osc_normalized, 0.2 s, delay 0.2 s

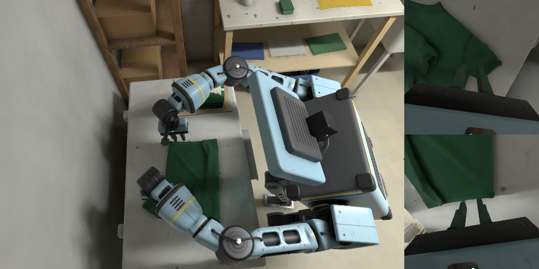R 612 -123 906, -15 -1 -99, 99 5 -15, 25. L 657 143 911, 0 0 -100, 100 5 0, 25. Base. Camera 467 416 1940, 4 -47 -88, -100 -4 -3

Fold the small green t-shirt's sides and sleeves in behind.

[0.079, 0.005, -0.020, 0.003, -0.049, 0.000, 0.47, 0.127, 0.020, -0.014, 0.000, -0.060, -0.001, 0.47, 0.000, 0.000, 0.000]
